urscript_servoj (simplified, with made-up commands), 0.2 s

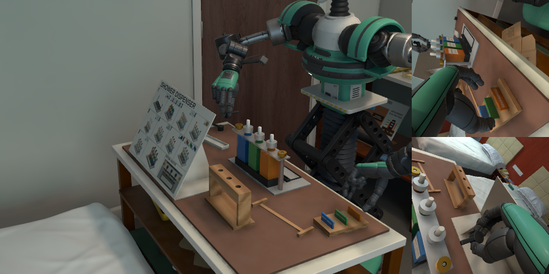R joints 73 33 -70 108 53 -61 32, 502 43 1025, 12 12 -99, 73 66 17, 17, tips 16 30 124, 23 63 125, 6 62 125, -10 42 56, -22 42 51. L joints 45 100 -76 83 160 -61 -158, 366 522 899, 56 -5 -83, 9 100 0, 63, tips 15 -8 124, 24 -86 125, 7 -86 125, -10 -40 66, -21 -39 59. Torso joints 297. Base. Camera 1292 1424 1627, -42 -82 -40, -89 46 -1
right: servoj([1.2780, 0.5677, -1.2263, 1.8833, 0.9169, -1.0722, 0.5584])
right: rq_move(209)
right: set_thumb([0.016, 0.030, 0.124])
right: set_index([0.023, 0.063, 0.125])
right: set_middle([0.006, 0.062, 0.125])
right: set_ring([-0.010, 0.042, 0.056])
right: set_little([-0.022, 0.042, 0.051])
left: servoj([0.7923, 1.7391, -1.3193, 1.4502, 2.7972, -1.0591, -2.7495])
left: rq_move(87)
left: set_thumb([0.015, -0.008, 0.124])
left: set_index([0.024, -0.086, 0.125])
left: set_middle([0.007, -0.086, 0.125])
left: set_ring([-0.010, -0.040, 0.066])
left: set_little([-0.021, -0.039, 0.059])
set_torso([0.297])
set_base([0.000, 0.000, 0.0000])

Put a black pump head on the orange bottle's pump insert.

right: servoj([1.3185, 0.4222, -1.2534, 1.8418, 0.8608, -1.1347, 0.6502])
right: rq_move(248)
right: set_thumb([0.016, 0.044, 0.120])
right: set_index([0.023, 0.057, 0.123])
right: set_middle([0.006, 0.056, 0.122])
right: set_ring([-0.011, 0.043, 0.055])
left: servoj([0.7932, 1.7411, -1.3186, 1.4512, 2.7982, -1.0609, -2.7494])
left: rq_move(86)
left: set_thumb([0.015, -0.007, 0.124])
left: set_ring([-0.010, -0.040, 0.065])
set_torso([0.296])
set_base([0.000, 0.000, -0.0002])
